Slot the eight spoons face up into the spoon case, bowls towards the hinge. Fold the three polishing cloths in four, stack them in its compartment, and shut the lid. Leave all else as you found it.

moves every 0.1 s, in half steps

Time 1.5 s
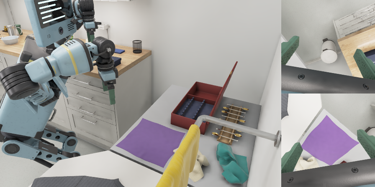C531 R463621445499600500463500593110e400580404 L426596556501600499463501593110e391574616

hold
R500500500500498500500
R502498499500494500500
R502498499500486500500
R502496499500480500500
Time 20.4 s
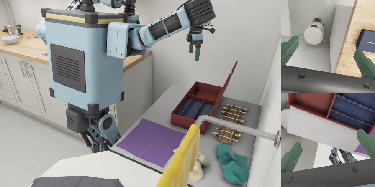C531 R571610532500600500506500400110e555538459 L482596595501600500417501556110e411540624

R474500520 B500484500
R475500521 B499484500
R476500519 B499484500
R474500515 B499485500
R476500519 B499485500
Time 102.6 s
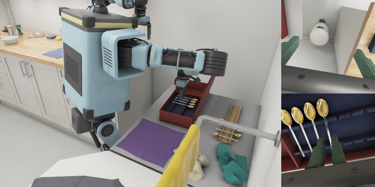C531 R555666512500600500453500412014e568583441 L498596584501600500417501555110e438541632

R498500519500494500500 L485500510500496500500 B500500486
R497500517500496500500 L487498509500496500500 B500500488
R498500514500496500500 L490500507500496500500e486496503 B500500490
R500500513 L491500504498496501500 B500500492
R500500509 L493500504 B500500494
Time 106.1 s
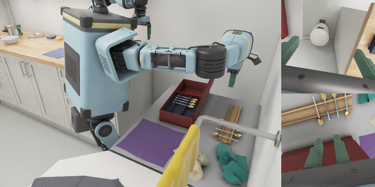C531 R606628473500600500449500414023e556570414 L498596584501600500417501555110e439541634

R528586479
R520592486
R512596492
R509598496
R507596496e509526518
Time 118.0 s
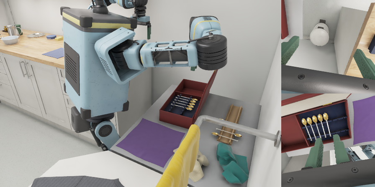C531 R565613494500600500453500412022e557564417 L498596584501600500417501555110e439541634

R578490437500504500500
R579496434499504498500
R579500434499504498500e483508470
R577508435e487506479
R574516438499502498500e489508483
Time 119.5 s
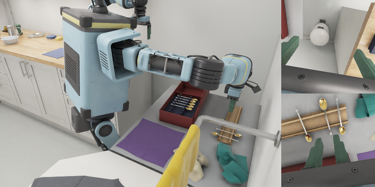C531 R605655461500600500448500414022e553578408 L498596584501600500417501555110e439541634

R503592501
R502586499
R502576499e513520522
R500566500
R501554502
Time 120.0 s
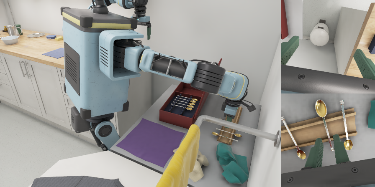C531 R605678461500600500448500414022e556585414 L498596584501600500417501555110e439541634

R500546500
R499538498
R500530500
R500522500
R500514500
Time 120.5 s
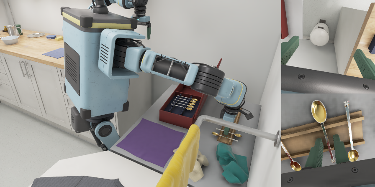C531 R605687461500600500448500414022e557590417 L498596584501600500417501555110e439541634

hold
hold
R500500500500498500494
R500500500
hold
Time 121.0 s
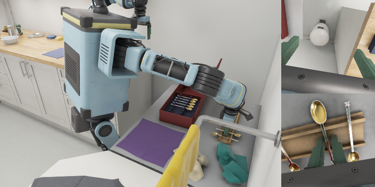C531 R605688460500600500449500414016e557590418 L498596584501600500417501555110e439541634

R500500500500500500494
hold
R500500500500500500497
hold
R500500500500500500497
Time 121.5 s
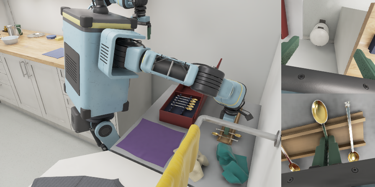C531 R605688460500600500449500414004e557590418 L498596584501600500417501555110e439541634

hold
hold
R500500500500500500504
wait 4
R500492500
R500482500
R501468502
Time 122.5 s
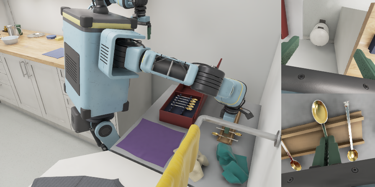C531 R605686461500600500449500414004e557589417 L498596584501600500417501555110e439541634

R500458500
R500444500
R498432501e493470481
R498422501e490466480
R497416499
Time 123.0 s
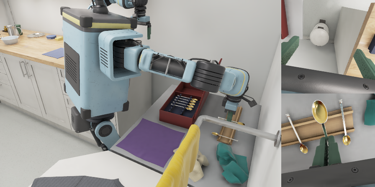C531 R605670461500600500449500414004e555582411 L498596584501600500417501555110e439541634

R497408499
R496404500
R496400502
R496402502
R494402505
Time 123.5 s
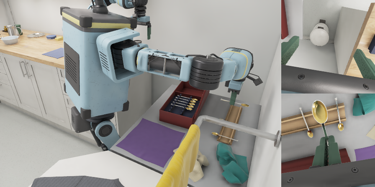C531 R604640461500600500449500414004e551576406 L498596584501600500417501555110e439541634

R490404507
R482406513e496472497
R472412521
R462424530
R452436538
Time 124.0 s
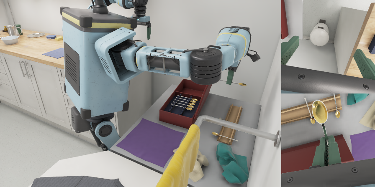C531 R596617466501600500449500414004e550570405 L498596584501600500417501555110e439541634

R442454545
R434472551
R427486554501498502500
R419496556501496502500e509488513
R417500557e512484519
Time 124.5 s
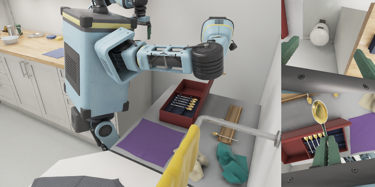C531 R576611481500600500451500413004e552567407 L498596584501600500417501555110e439541634

R419502558501496502500e515486526
R423510556e518488531
R424522554500498500500
R428536549500498500500
R436546546
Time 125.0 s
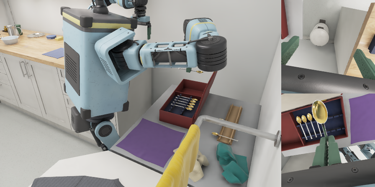C531 R557616494501600499453500412004e557564417 L498596584501600500417501555110e439541634

R447562538
R462574528
R479584515e513526521
R490592507e509530513
R498596501
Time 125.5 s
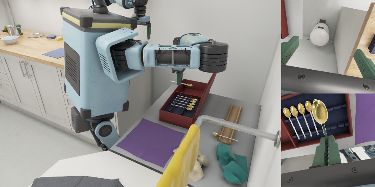C531 R548640500500600500453500412004e562570425 L498596584501600500417501555110e439541634

R504598498
R505594497
R505590497
R503580496e504532512
R501568497e502524513
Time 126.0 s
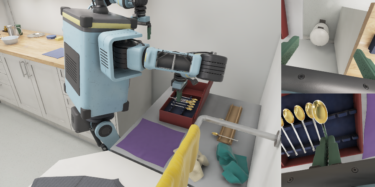C531 R548662500500600500453500412004e563582428 L498596584501600500417501555110e439541634

R502550499
R503534501
R500526500
R498516501
R500506500
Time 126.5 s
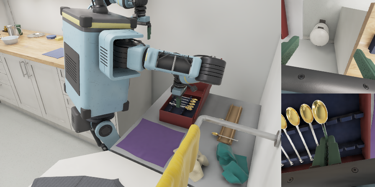C531 R549672500500600500453500412004e563586430 L498596584501600500417501555110e439541634

hold
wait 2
R500502500
R500504500
R500510500
R500512500
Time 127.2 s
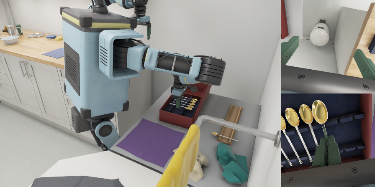C531 R549673500500600500453500412004e563587430 L498596584501600500417501555110e439541634

R500514500
R500514500
R500512500
R500510500
R500508500
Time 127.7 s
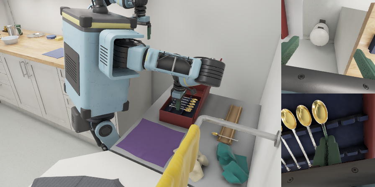C531 R549676500500600500453500412004e563589431 L498596584501600500417501555110e439541634

R500506500
hold
hold
hold
R500500500500500500510
hold
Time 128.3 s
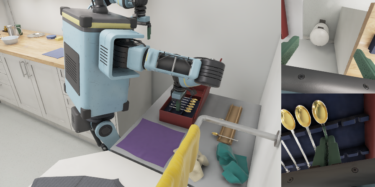C531 R549678500500600500453500412008e563589431 L498596584501600500417501555110e439541634

hold
hold
R500494500
R500484500
R500470500
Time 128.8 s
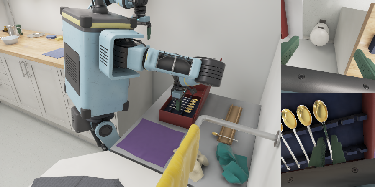C531 R549675500500600500453500412014e563588431 L498596584501600500417501555110e439541634

R500458500
R500458500
R498468501
R500480500
R500492500
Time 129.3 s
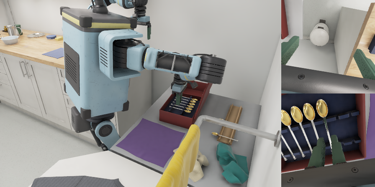C531 R549667500500600500453500412014e563584429 L498596584501600500417501555110e439541634

R500498500
hold
hold
R500488500
R498474501
R498456501e500474496
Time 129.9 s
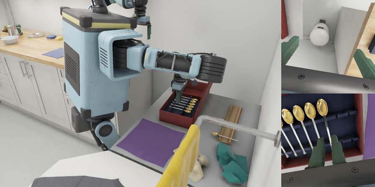C531 R548662500500600500453500412014e563583428 L498596584501600500417501555110e439541634

R499438503e501466493
R497420504e497462490
R495408503e496460488
R495400503e495456489
R496404502e496460491
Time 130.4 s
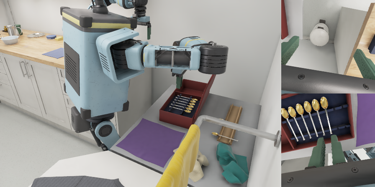C531 R547638500500600500453500412014e562572425 L498596584501600500417501555110e439541634

R506406499e493460490
R518414496500500500504e491466487
R536422491e489474483
R550434484498500501504e487480479
R565448479
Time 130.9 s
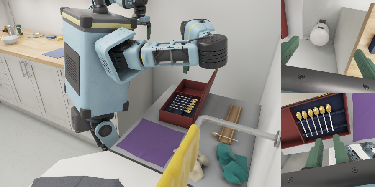C531 R557617498500600500453500412022e559564421 L498596584501600500417501555110e439541634

R577460475500502500500
R584476471
R592482470500502500500
R594492469
R593498467499504498500
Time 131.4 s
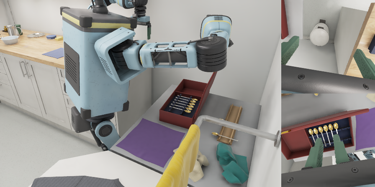C531 R578611491499600500452500412022e557565417 L498596584501600500417501555110e439541634

R591502468e501498502
R591506468499504498500
R587516472
R580530476
R572548479499502498500
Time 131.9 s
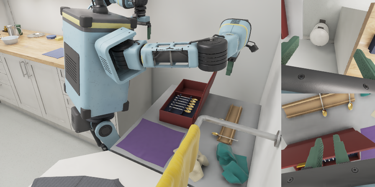C531 R605616482499600500449500414022e559566420 L498596584501600500417501555110e439541634

R564564481
R551576486
R539584489e510524515
R526590494e507526514
R516594496e506532513
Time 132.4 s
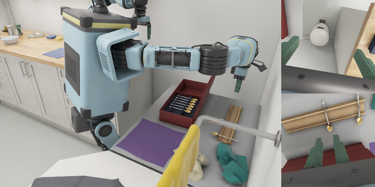C531 R616638479500600500449500414022e562573425 L498596584501600500417501555110e439541634

R511596499e506534513
R504600498e505538515
R504594500e504536516
R504590500e504536518
R499592498e505540520
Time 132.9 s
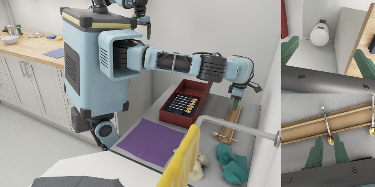C531 R617662479500600500448500414022e563583430 L498596584501600500417501555110e439541634

R502580499e503536519
R503566501e501530520
R498562501e501530520
R498552501e500526518
R500544500
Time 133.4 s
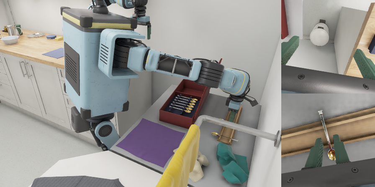C531 R617682479500600500448500414022e564592435 L498596584501600500417501555110e439541634

R502534499
R499528498
R500518500
R501512502
R500506500
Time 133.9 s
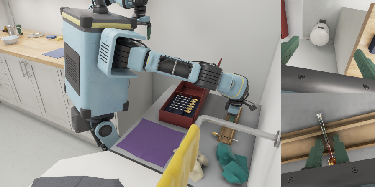C531 R618688479500600500448500414022e563596438 L498596584501600500417501555110e439541634

hold
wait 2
R500500500500500500494
hold
hold
R500500500500500500494
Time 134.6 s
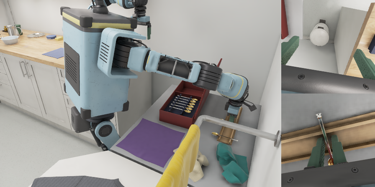C531 R617688479500600500448500414016e563596438 L498596584501600500417501555110e439541634

hold
R500500500500500500497
hold
R500500500500500500497
hold
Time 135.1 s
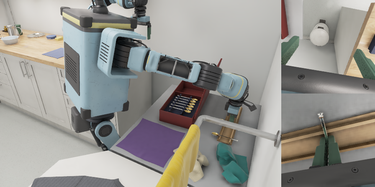C531 R617688479500600500448500414004e563596438 L498596584501600500417501555110e439541634

hold
R500500500500500500504
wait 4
R500492500
R500482500
R500468500
R501456502500502500500
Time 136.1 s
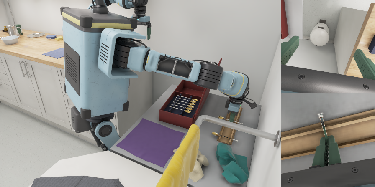C531 R617683479500600500448500414004e563594436 L498596584501600500417501555110e439541634

R500442500500508500500
R498434501500514500500
R498430501500522500500e499460480
R498428501501530502500
R497426499501534502500
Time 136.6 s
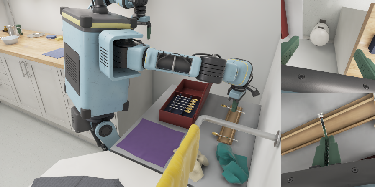C531 R617664479500600500432500427004e563585430 L498596584501600500417501555110e439541634

R496426500500534500500
R498426501500534500500
R498426501501536502500
R496426502501536502500e497466490
R496426502500536500500
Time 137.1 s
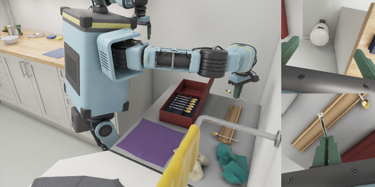C531 R616643479500600501411500454004e562576426 L498596584501600500417501555110e439541634

R495426503498536501500
R490430503500536500500
R484436504500536500500
R479438506500536500500
R470444511501536502500
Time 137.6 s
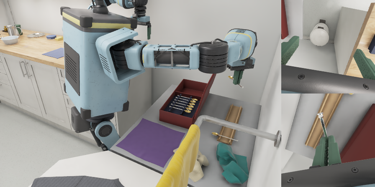C531 R612625480501600500401501487004e561570423 L498596584501600500417501555110e439541634

R463446512501536502500e492476488
R461452511500536500500
R457456512500536500500
R450468516501536502500
R445476519501536502500
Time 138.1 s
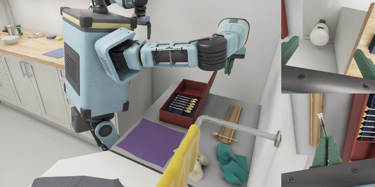C531 R600613484500600500402500521004e558565419 L498596584501600500417501555110e439541634

R437486518501536502500
R431494519500536500500
R429500520500536500500
R428500521501536502500e494492492
R428500521501536502500e496488496
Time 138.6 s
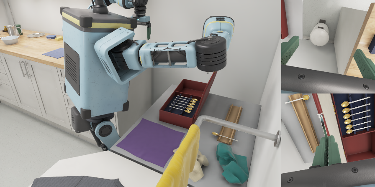C531 R582612488500600500414500550004e556564416 L498596584501600500417501555110e439541634

R428500521501536502500
R428504521501536502500
R430502521500536500500
R436510519501536502500
R442518518501536502500
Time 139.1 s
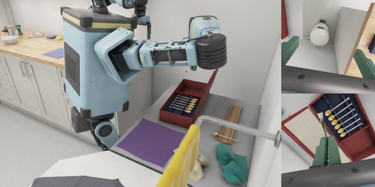C531 R563613494500600500436500577004e557562417 L498596584501600500417501555110e439541634

R446526518501536502500
R450534516500538500500
R455538513500538500500
R459540512501536502500e507502514
R468546507501536502500
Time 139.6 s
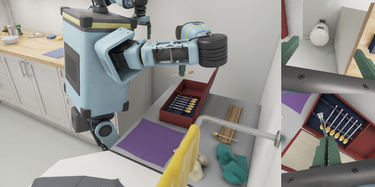C531 R549623498500600500466500594004e559563421 L498596584501600500417501555110e439541634

R479554502500536500500
R487562497500536500500
R495566494502536499500
R498566492502536499500
R500568491500536500500
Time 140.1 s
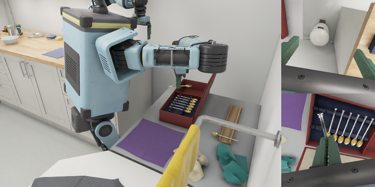C531 R546642497500600500504500600004e560570422 L498596584501600500417501555110e439541634

R501568493500536500500e504524503
R500568491500536500500e503524505
R498568492500534500500e503530505
R498568492500534500500e502532504
R499564494502530499500e502530504
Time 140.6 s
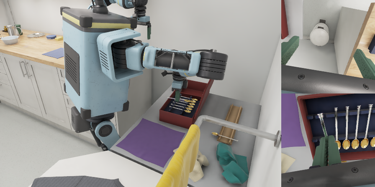C531 R546661495500600500537500593004e561578424 L498596584501600500417501555110e439541634

R499558494502524499500
R500548496500516500500
R501536497500510500500
R499526498
R500516500
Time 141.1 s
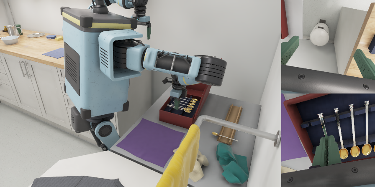C531 R545672494500600500547500588004e562584425 L498596584501600500417501555110e439541634

hold
hold
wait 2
R500502500
R500506500
R500510500
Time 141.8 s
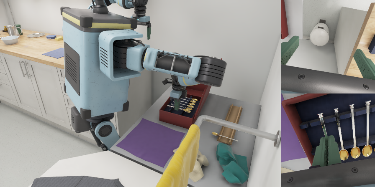C531 R546672494500600500547500588004e562585425 L498596584501600500417501555110e439541634

R500512500
R499514498
R499514498
R500512500
R500512500
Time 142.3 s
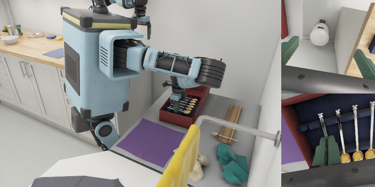C531 R545676494500600500547500588004e562587426 L498596584501600500417501555110e439541634

R500508500
R500506500
hold
hold
hold
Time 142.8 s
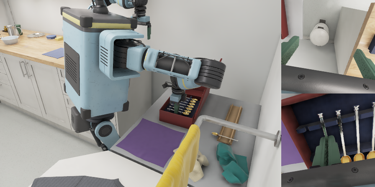C531 R545678494500600500547500588004e562588427 L498596584501600500417501555110e439541634

R500500500500500500510
hold
hold
hold
R500494500
R500484500
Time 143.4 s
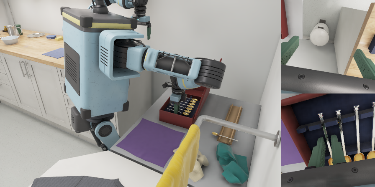C531 R545677494500600500547500588014e562587426 L498596584501600500417501555110e439541634

R500470500e500480496
R500458500
R501456502
R500468500
R500480500
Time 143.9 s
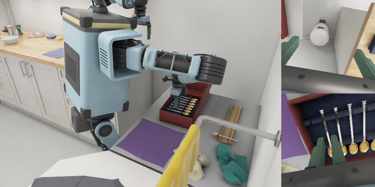C531 R545668494500600500547500588014e561583424 L498596584501600500417501555110e439541634

hold
hold
hold
R500488500
R501474502
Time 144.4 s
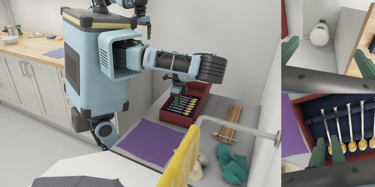C531 R545665494500600500547500588014e561582424 L498596584501600500417501555110e439541634

R501452506
R500434509
R501418511e498460496
R501406511e497452499
R502400513
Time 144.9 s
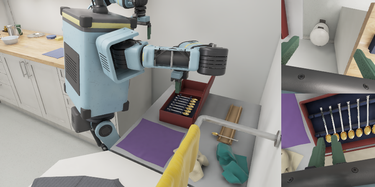C531 R546646496500600500547500588014e560573422 L498596584501600500417501555110e439541634

R503402510
R510406502
R519414493500500500505
R532424479
R543434465500500500503
